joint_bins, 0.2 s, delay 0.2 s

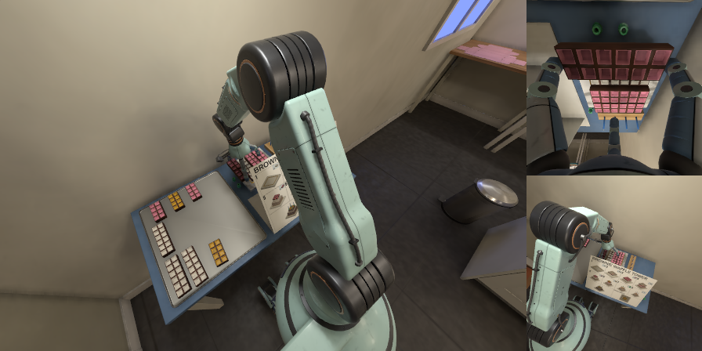R joints 4 30 100 -14 43 36, 495 -77 101, 0 -18 -98, 87 -48 8, 142, tips 0 -83 147, 70 40 147, -64 37 148. Torso joints 279. Base. Camera 32 166 700, 48 -36 -80, -60 -80 0

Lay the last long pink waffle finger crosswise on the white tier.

131 132 125 127 127 124 251 128 128 128 128 128 128 128 128 128 128 128 128 128
